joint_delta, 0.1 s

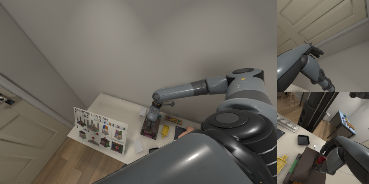R joints 39 77 -78 117 107 -54 -95, 327 -235 994, 1 0 -100, -59 81 -1, 36, tips 17 20 124, 26 73 124, 6 73 124, -13 40 66. L joints -41 23 59 136 -89 43 -107, 369 431 1448, 84 -53 5, -53 -81 25, 96, tips 17 13 122, 29 -106 123, 6 -107 125, -18 -107 121. Torso joints 917. Base. Head -23 51. Camera 119 -31 1666, 58 -25 -78, -40 -92 0

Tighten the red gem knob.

R550427475465456337351499t500500499i500500500m500499500r500500499 L500499500500502500498500 B500500500
